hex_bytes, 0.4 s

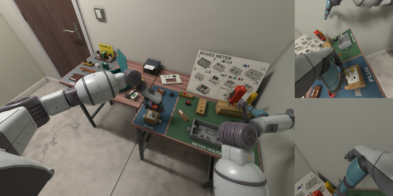R 501 451 330, 48 41 77, 88 -24 -42, 119, tips 21 -14 152, 30 130 154, 6 130 155. L 38 651 480, 3 100 0, -99 3 17, 0, tips 24 -43 132, 27 -70 135, 9 -56 79. Camera 726, 0 75 66, 100 0 0

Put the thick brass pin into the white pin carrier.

8007FF7FF8008008000008008008008008008008008008007FF80085D8197FD802FFF800800800800800800800800800
